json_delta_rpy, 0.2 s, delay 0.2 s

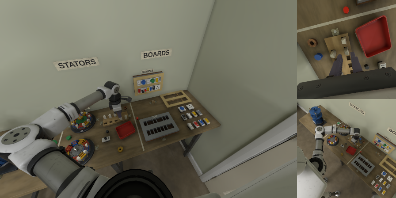R 744 20 72, -1 1 -100, -100 -1 1, 24. Base. Camera 249 -26 640, 69 -23 -68, -32 -95 0

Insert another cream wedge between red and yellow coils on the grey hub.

{}
